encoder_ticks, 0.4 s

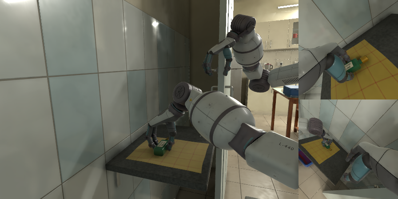R joints 95 35 -38 119 60 -107 40, 672 -97 315, 0 0 -100, 94 34 0, 48, tips 21 24 153, 34 92 155, 9 92 154. L joints 78 36 -46 94 34 -79 40, 858 201 25, 0 0 -100, -100 -2 0, 36, tips 22 -27 153, 34 -84 155, 9 -84 155. Torso joints 430. Base. Camera 569 885 356, 44 -88 -17, -90 -44 -4
3132,2443,1614,3406,2726,831,2506,48,21,24,153,34,92,155,9,92,154,2934,2459,1528,3120,2437,1144,2506,36,22,-27,153,34,-84,155,9,-84,155,430,0,0,2048

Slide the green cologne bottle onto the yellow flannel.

3140,2454,1580,3408,2726,857,2525,48,21,24,153,34,92,154,9,92,155,2932,2460,1529,3123,2437,1144,2507,22,23,-34,152,33,-80,154,9,-80,154,430,0,0,2048
